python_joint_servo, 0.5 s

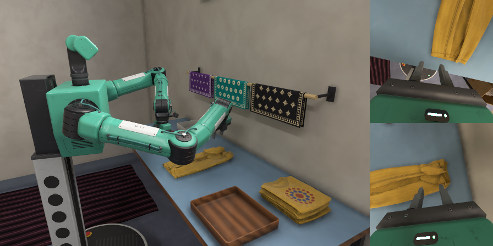R joints 77 27 -70 80 -89 74 -58, 700 -42 173, 8 51 -86, 95 23 23, 41. L joints 102 20 -107 121 94 -73 116, 416 17 128, -2 0 -100, 31 -95 0, 40. Torso joints 609. Base. Camera 278 -1190 637, 20 93 -31, 98 -22 -3
right.servo_j([1.336, 0.467, -1.230, 1.394, -1.545, 1.292, -1.012])
right.gripper.move(0.041)
left.servo_j([1.783, 0.358, -1.872, 2.107, 1.642, -1.272, 2.027])
left.gripper.move(0.040)
torso.move(0.609)
base.move(0.000, 0.000, 0.000)

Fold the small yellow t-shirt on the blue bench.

right.servo_j([1.361, 0.399, -1.254, 1.331, -1.550, 1.336, -1.210])
